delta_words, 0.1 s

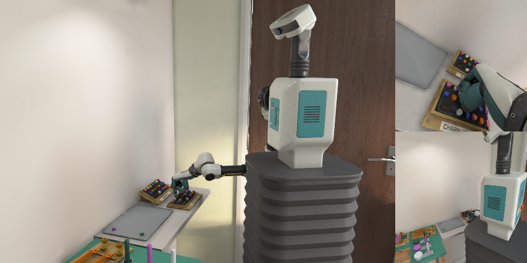R -102 576 1366, -21 98 -1, -91 -19 38, 0, tips 21 44 80, 17 48 125, 6 44 75, -10 40 66, -22 39 59. Base. Camera 1445, 0 19 98, 100 0 0

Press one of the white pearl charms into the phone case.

R left 2 down 5 away 1 tipaway 0t500500500i500500500m500500501r500499500l500500500 B500500500
